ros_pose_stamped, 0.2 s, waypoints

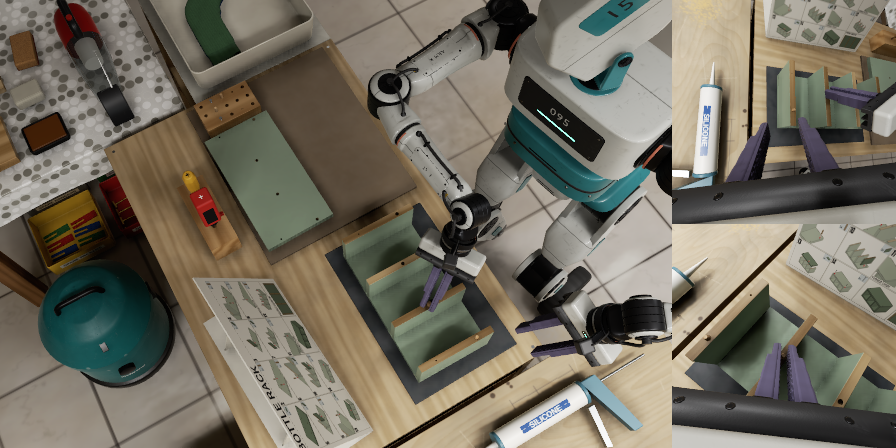R 545 63 136, 48 15 -86, 31 -95 0, 10. L 480 264 244, 34 -40 -85, -8 -91 40, 44. Base. Camera 937 314 1628, -22 -32 -92, -75 66 -5
right_pose: {position: {x: 0.5450, y: 0.0627, z: 0.1363}, orientation: {x: -0.954, y: -0.150, z: -0.259, w: 0.039}}
right_gripper: {position: 0.0098}
left_pose: {position: {x: 0.4801, y: 0.2643, z: 0.2436}, orientation: {x: 0.961, y: -0.002, z: 0.179, w: 0.210}}
left_gripper: {position: 0.0440}
base: {forward: 0.0000, left: 0.0000, turn_left: 0.000}

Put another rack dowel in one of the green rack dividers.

right_pose: {position: {x: 0.5447, y: 0.0625, z: 0.1348}, orientation: {x: -0.954, y: -0.149, z: -0.257, w: 0.039}}
right_gripper: {position: 0.0172}
left_pose: {position: {x: 0.4802, y: 0.2642, z: 0.2439}, orientation: {x: 0.961, y: -0.002, z: 0.179, w: 0.210}}
base: {forward: -0.0001, left: -0.0001, turn_left: 0.000}
